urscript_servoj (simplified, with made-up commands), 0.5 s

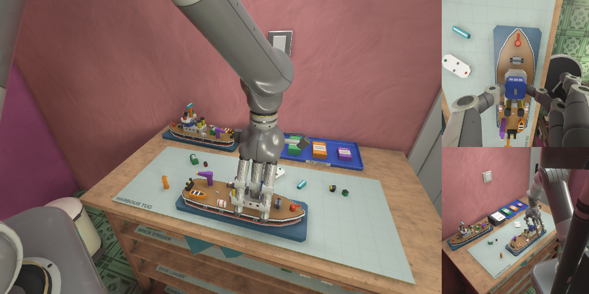R joints -20 28 -24 113 2 50 126, 546 -6 112, -2 -1 -100, -89 -45 2, 34, tips 0 -30 175, 30 97 176, 0 28 177, -30 95 176. Torso joints 702. Base. Camera 191 -269 505, 56 64 -53, 73 -68 -5
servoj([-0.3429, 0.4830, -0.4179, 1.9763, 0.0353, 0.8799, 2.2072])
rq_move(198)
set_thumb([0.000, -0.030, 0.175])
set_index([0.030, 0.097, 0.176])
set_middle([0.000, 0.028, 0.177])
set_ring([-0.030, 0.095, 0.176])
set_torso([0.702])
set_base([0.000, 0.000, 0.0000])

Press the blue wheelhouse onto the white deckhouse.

servoj([-0.3393, 0.4979, -0.4133, 1.9797, 0.0509, 0.8601, 2.2057])
rq_move(221)
set_thumb([0.000, -0.022, 0.172])
set_index([0.030, 0.095, 0.176])
set_middle([0.000, 0.015, 0.173])
set_base([0.000, 0.000, -0.0001])
